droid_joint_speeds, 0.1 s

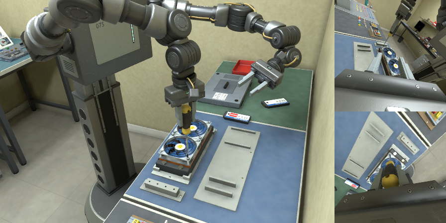R joints 120 4 -128 93 -53 28 17, 545 -80 227, 0 0 -100, -32 -95 0, 33. L joints 83 36 -91 58 -60 70 -139, 595 191 236, -24 -93 -27, -95 16 28, 46. Torso joints 757. Base. Camera 1023 -608 717, -61 58 -54, 72 69 -7

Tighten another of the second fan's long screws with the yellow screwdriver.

[0.07, -0.04, -0.11, 0.02, 0.15, 0.07, -2.05, 1.00, -0.01, 0.01, 0.02, 0.02, 0.00, -0.01, 0.00, 0.58, 0.001, 0.000, 0.000, 0.00]
